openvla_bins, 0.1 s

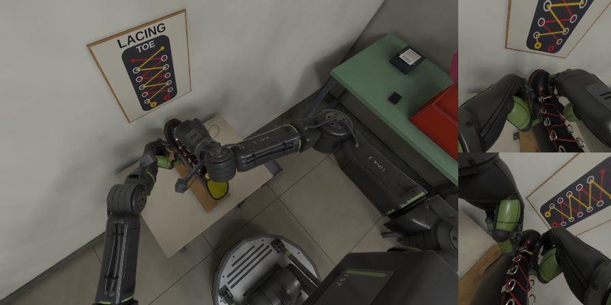R -126 -39 693, -15 2 99, -64 -76 -8, 0, tips 18 37 106, 19 53 109, 6 44 67, -10 42 60, -22 41 55. L -157 -2 681, 63 -12 77, 62 67 -41, 5, tips 18 -32 107, 18 -62 108, 6 -43 74, -10 -40 66, -22 -39 59. Base. Camera 800, 11 -42 -90

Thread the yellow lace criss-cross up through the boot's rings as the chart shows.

127 128 128 124 122 124 0 128 128 128 128 128 128 128 128 128 128 128 128 128 128 128 128 128 128 128 128 128 14 128 128 128 128 128 128 128 128 128 128 128 128 128 128 128 128 128 128
